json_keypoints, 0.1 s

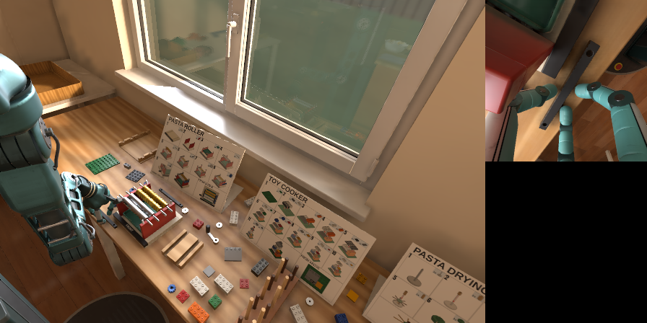R 245 259 15, 0 1 -100, -100 1 0, 29, tips 0 -23 152, 20 12 152, -20 12 153. Base. Camera 33 -530 918, 63 44 -64, 63 -77 10
{"arm": {"points": [244.9, 258.2, 135.3, 269.4, 258.8, 15.2, 220.1, 259.4, 15.3], "thumb": [0.0, -22.9, 152.3], "index": [20.0, 11.5, 152.1], "middle": [-19.9, 11.5, 152.5]}, "base": [0.0, 0.0, 0.000]}

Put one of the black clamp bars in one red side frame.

{"arm": {"points": [244.4, 258.1, 133.8, 264.4, 258.2, 13.8, 224.1, 258.8, 13.8], "thumb": [0.0, -17.9, 152.3], "index": [16.0, 9.5, 152.1], "middle": [-15.9, 8.5, 152.5]}}
